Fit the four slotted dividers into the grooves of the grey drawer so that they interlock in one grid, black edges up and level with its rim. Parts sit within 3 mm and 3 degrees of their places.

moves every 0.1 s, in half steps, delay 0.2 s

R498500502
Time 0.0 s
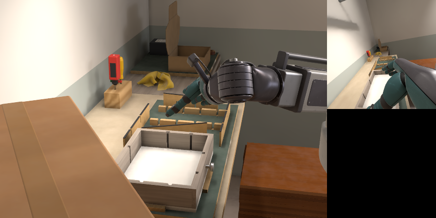C520 R508600532431563537540490591093t515490622i521603619m504605623r487605619l472601598e554581502

hold
Ri501500500r500493502l500498501
Ri502500500m501500500r500464501l501481507
Rm502500500r501442485l504457503
Rm502500500r503439464l509439482
Ri501500500r504461461l509451468
Rr503483472
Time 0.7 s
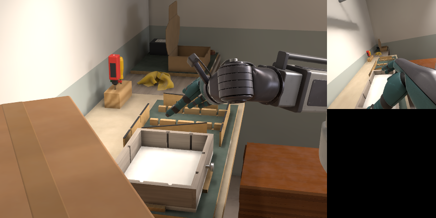C520 R508601532431563537540490591093t515490622i523603619m505605623r487571621l473582605e554581502

Rl503493484
Rr500498494
R490502511499496496500t500504500i500497501m500496500l501499497
R478508525496488489500t500507500i500494502m500493500r500500498
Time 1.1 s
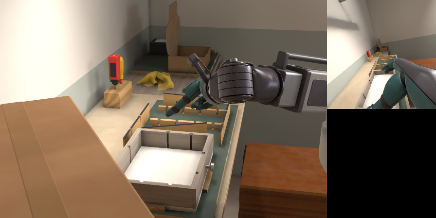C520 R508601532431563537540490591093t515490622i524603619m506605623r491532581l481533574e554581502

R466512537493482483500t500510500i500491503m500490500
R460514546493478479500t500511500i500492502m500489500
R457514554494474477500t500511500i500491502m500489500
R456514556494472475500t500511500i500491501m500489500
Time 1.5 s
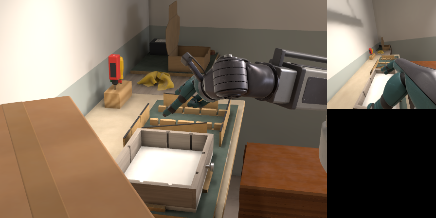C520 R503603537435570528530490595083t515498622i524596621m506597623r491531578l481532571e550579511

R458516558494472475500t500510500i500490501m500489500
R462516559496472475500t500507500i500489500m500489500
R464516561498472475500t500506500i500489500m500489500
R465516563498472473500t500505500i500489500m500489500
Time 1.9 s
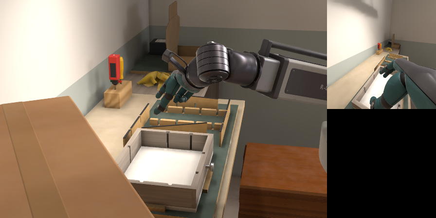C520 R496606547444582514511491599060t515510622i524586623m506585623r491531578l481532571e546577522

R469516564500472474500t500506500i500489500m500488500
R471518566502474474500t500507500i500489500m500495500
R473518568504474474500t500507500i500494500m500495500
R475518569506472475500t500507500i500496500m500497500
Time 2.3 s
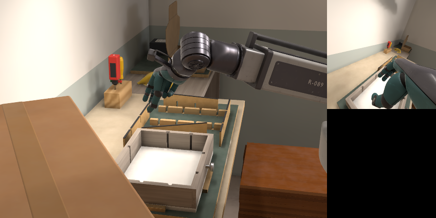C520 R489611560460591502488492599039t515517622i524572623m506571623r491531578l481532571e539576538

R476518571506472475500t500504500
R477518575508474475500t500505500
R479518576510474477500t500501500i500499500
R481518578510474477500t500508498i499496499m500496499r500500498l501500499
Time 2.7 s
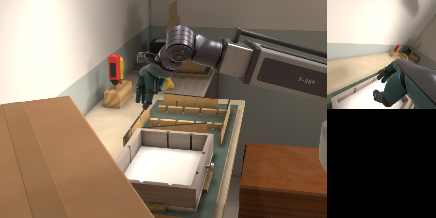C520 R484615575479598499466494594026t515525622i524565623m506566623r491531578l481532571e532576552

R483518578512474478500t500502500i500500499m501500500r500500499l501500500
R485520581514474478500t500503500i500501500m500501500
R485520581514474478500r500500501
R484520583516474478500m500501500
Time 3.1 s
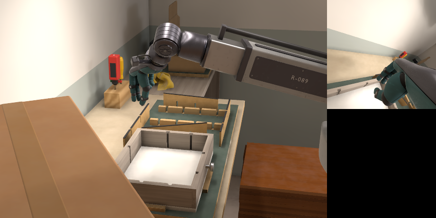C520 R481620594499600505445495583018t515530622i523563622m506564623r491531577l481532571e524577570

R486520587518472479500
R488520587517472481500
R488520587519474483500
R487524589519474483500
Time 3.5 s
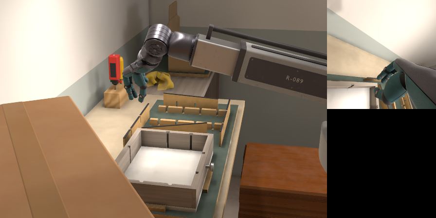C520 R478624613513598518428497569020t515530622i524565623m506565623r491531578l482532571e518581584

R489526589521474483500
R489530589523472484500
R490534587523474485500
R491540590522474487500
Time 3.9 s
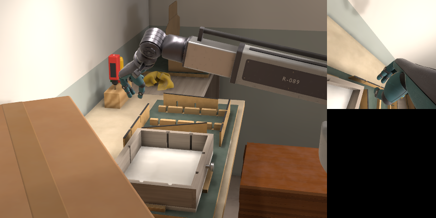C520 R476629633521591535415499553020t515530622i524565623m506565623r491531578l482532571e515587598

R491546590524472490500
R491552590524472490500
R492560584524476490500
R492568576521478493500
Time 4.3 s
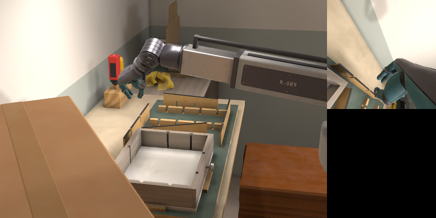C520 R475638653520582554406501534020t515530622i524565623m506565623r491531578l482532571e515598612

R493566554517482497500
R497556530511490498500
R498536512
R499516504502498500500
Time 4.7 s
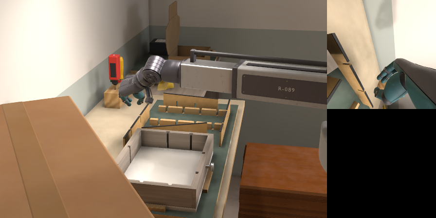C520 R473652668516573567402502520020t515530622i524565623m506565623r491531578l482532571e515612621

hold
hold
R498500500
hold
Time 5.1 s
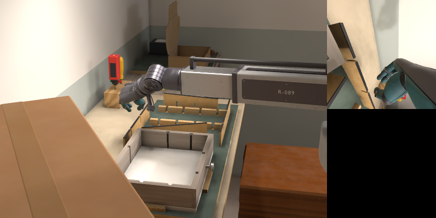C520 R473655670515572568402502519020t515530622i524565623m506565623r491531578l482532571e516614621

hold
R506508511498502500500
R513518522496504497500
R510532516
R503544505
R500548500
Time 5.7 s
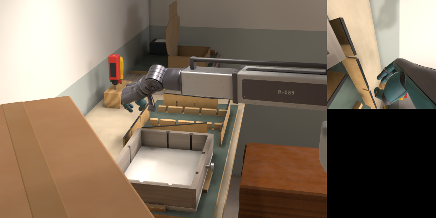C520 R475657672516572567402503520020t515530622i524565623m506565623r491531578l482532571e516615623

R498548500
R498542500
R498536500
R498520500
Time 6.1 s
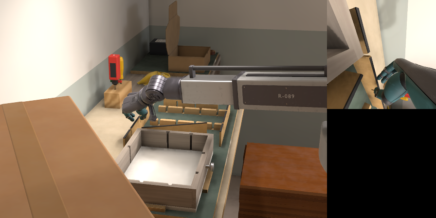C520 R475667673517572567402504521020t515530622i524565623m506565623r491531578l482532571e516623624

hold
hold
R500500500t500507500i498496499m498496500
Rt501511500i498493499m498495500
Rt501510499m498495500
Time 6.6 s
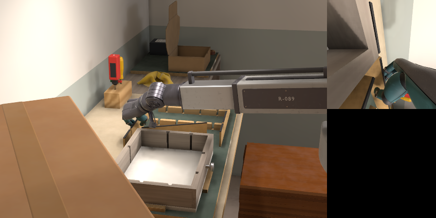C520 R475672673517572567402504521020t515530622i524565623m506565623r491531578l482532571e516627624

Ri499494499m499494499
Ri499492498m500493498
Rt500504499i499491498m500493498
Rt500507498m500492497
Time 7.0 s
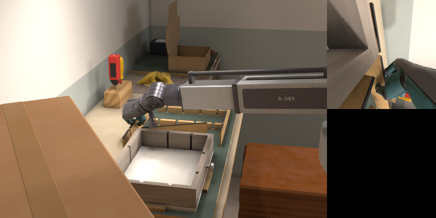C520 R475672673517572567402504521004t516540622i522559622m504560623r491531578l482532571e516627624

Rt500511496m500492496
Rt500514495m501492496
Rt500516494m501492496
Rt500518494m501492496
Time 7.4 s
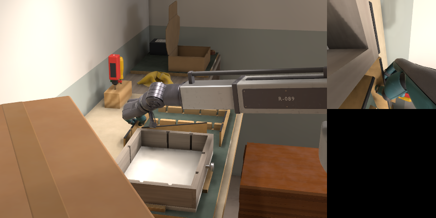C520 R475672673517572567402504521002t516538623i521555621m504554621r491531578l482532571e516627624

hold
R498498500
R498486500
R498470500
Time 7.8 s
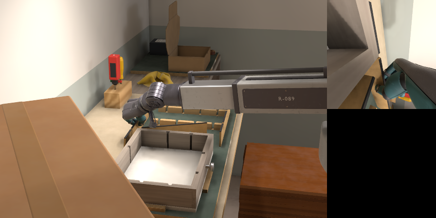C520 R475672673517572567402504521001t516539623i521555621m504554621r491531578l482532571e516627624

R498448500
R500432500
R500424498
R500424500
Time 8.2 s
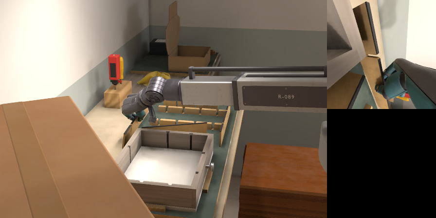C520 R475663673517573567402504521001t516539623i521556621m504553621r491531578l482532571e516619624

R498438500
R498456500
R498476500
hold
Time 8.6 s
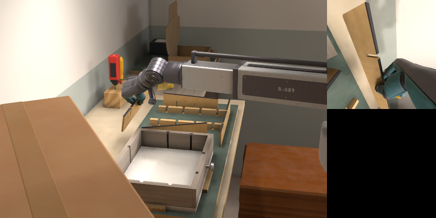C520 R475650673517573567402504521001t516539623i521556621m504553621r491531578l482532571e516609624

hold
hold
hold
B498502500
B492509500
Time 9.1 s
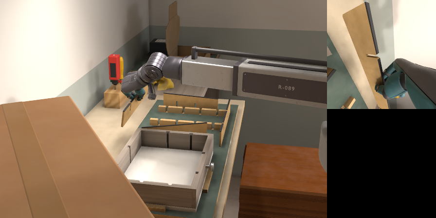C520 R475647673517573567402504521001t516539623i521556621m504553621r491531578l482532571e516606624

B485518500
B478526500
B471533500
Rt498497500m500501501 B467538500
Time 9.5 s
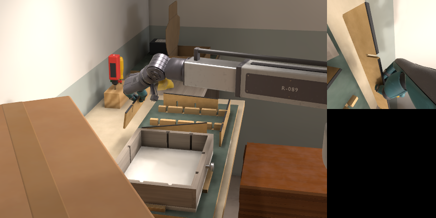C520 R478647669517573567402504521001t516539623i521556621m504553621r491531578l482532571e520606620

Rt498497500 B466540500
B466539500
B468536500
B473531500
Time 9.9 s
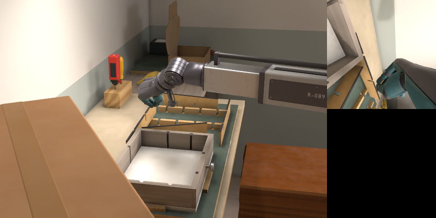C520 R494647651517572567402504521000t515541622i521552620m504550620r491531578l482532571e538606600

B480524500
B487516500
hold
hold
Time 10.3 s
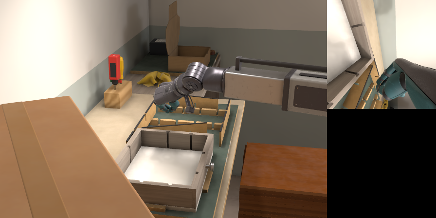C520 R505646639517572567402503521000t514541622i521552620m504550620r491531578l482532571e546606591

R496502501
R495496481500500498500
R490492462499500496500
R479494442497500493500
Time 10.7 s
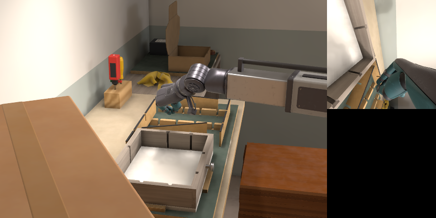C520 R506647638517573567402504521000t514541622i521552620m504550620r491531578l482532571e547606589

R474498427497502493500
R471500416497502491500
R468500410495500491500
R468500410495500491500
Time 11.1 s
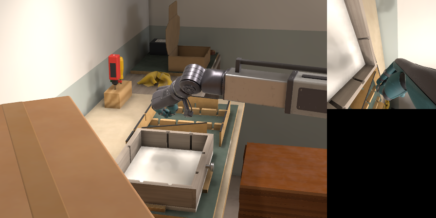C520 R501646624521573566403508521000t514541622i521552620m504550620r491531578l482532571e541604575

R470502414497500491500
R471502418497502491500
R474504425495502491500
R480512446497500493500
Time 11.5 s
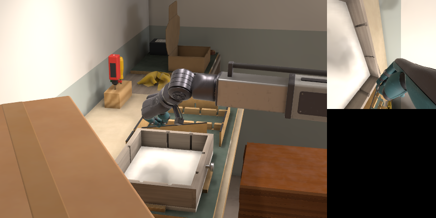C520 R495646604525572564403515521000t514541622i521552620m504550620r491531578l482532571e532603560

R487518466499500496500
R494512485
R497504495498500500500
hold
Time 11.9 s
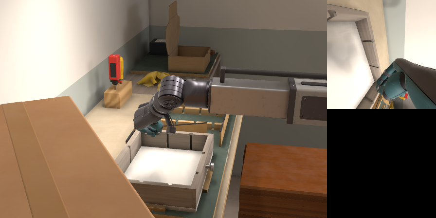C520 R492648594529572563404519522000t514541622i521552620m504550620r491531578l482532571e529604554

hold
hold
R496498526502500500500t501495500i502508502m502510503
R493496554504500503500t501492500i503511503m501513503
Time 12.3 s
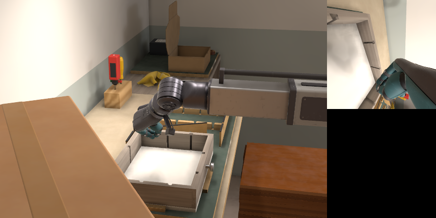C520 R492649593529572562404520521000t514541622i521552620m504550620r491531578l482532571e528604553

R490498575503500505500t501490500i503512502m502513502
R487500593505500505500
R483500601505500505500
R484500599505502505500
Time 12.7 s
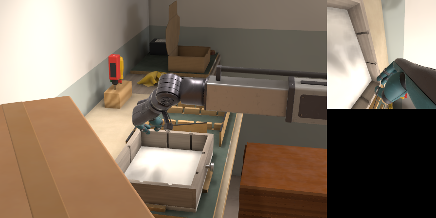C520 R490648606528572564404517522015t515532622i524563623m506563623r491531578l482532571e527604561

R485500601507502505500
R485500601507500507500
R485500601507500507500
R485502603507500505500
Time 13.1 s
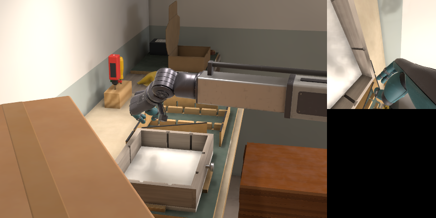C520 R487648628526570567404513524019t515530622i524565623m507565622r491531578l482532571e524606579

R485504601505500505500
R486510599505500505500
R487522591507500505500
R488532583507500505500
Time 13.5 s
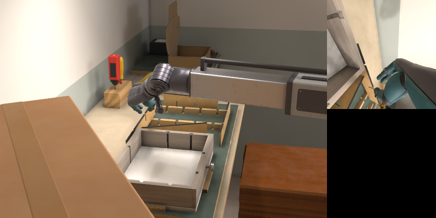C520 R483649653523568569403508525019t515530622i524565623m507565622r491531578l482532571e520609602

R490538559
R493538531502500502500
R498522512502500502500
hold
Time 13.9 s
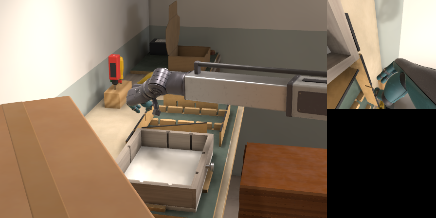C520 R481656666522567571403505525019t515530622i524565623m507565622r491531578l482532571e519615611

R500502498
hold
hold
hold
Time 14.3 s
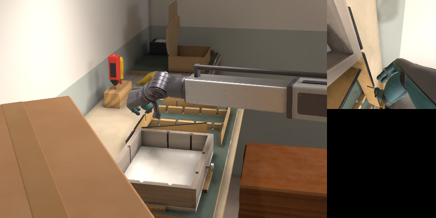C520 R481657667521566572403504525019t515530622i524565623m507565622r491531578l482532571e519618613

hold
hold
R498500498
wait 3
R496512497
R492526497
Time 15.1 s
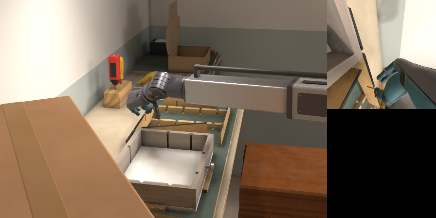C520 R481658667521566572403504525019t515530622i524565623m507565622r491531578l482532571e519618613

R494534497
R498536500
R498534500
R500528500
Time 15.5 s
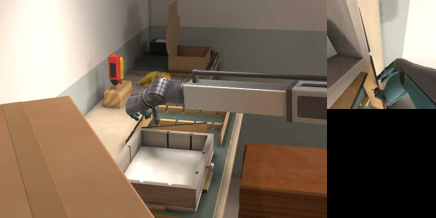C520 R480663666522566572403504525019t515530622i524565623m507565622r491531578l482532571e518622612

R500514500
hold
hold
Rt501507500i497496499m498496500
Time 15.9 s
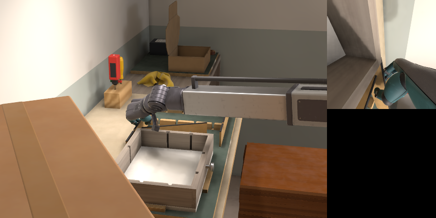C520 R480668666521566572403504525019t515530622i524565623m507565622r491531578l482532571e518627612

Rt501510500i497491498
Rt501510500i498491498m498496500
Rt500507499i499491497m499495499
Rt500505499i499491497m499494499
Rt500507498m500494499
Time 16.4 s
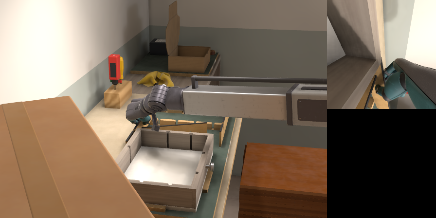C520 R480668666521566572403504525005t516538622i521557622m504560622r491531578l482532571e518627612

Rt501511496m500494498
Rt501513495i500492497m501493497
Rt501515495i500491497m501492496
Rt501516494m501492496
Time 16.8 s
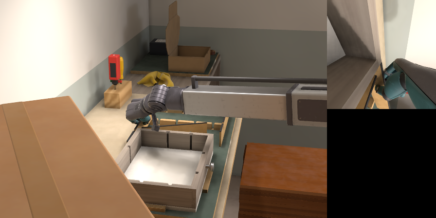C520 R480668666521566572403504525002t516538623i521555621m504555622r491531578l482532571e518627612

Rt501518493m500492496
hold
R498498498
R498482500
R500460500502500500500
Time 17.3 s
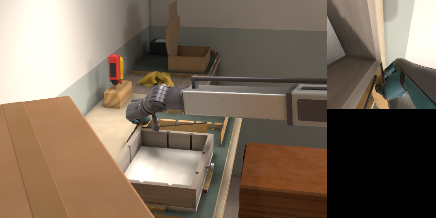C520 R480668666522566572403504525001t516539623i522555621m504555621r491531578l482532571e518627612

R500432500
R500416498
R500424498
R500442500
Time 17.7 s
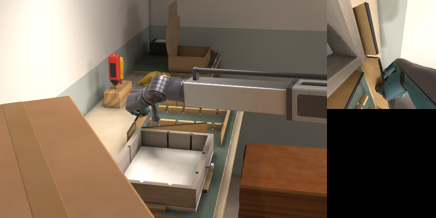C520 R480657666521566572403504525001t516539623i522555621m504554621r491531578l482532571e518620612

R498468500
hold
R498498500
hold
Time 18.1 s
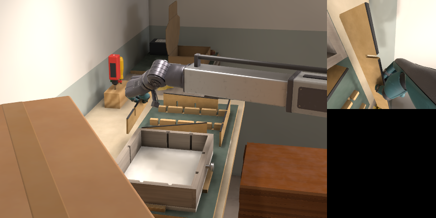C520 R480647666521566572403504525001t516539623i522555621m504554621r491531578l482532571e518609612

hold
R503484484
R506470464498500500500
R511470435496500499500
R513482411496500497500
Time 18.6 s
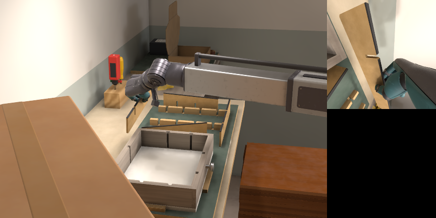C520 R480645664521566572403504525001t516539623i522555621m504554621r491531578l482532571e518608611

R515492399496500497500
R515498395494500499500
R515500395494500499500
R515500395494500497500
